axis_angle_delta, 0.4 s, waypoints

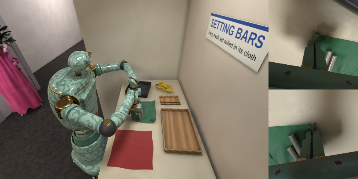R 497 -102 27, 0 1 -100, -100 3 0, 2. L 496 97 27, -1 0 -100, 100 -1 -1, 2. Base. Camera 577 -815 786, -7 82 -57, 100 5 -5

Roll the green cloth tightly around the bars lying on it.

right position: -2.3 0.1 0.1; rotation: -0.11 0.72 -0.69 0.8; gripper: 0.3
left position: -2.2 0.0 0.1; rotation: 0.04 0.17 -0.98 0.4; gripper: 0.3
base: 0.0 0.0 0.0
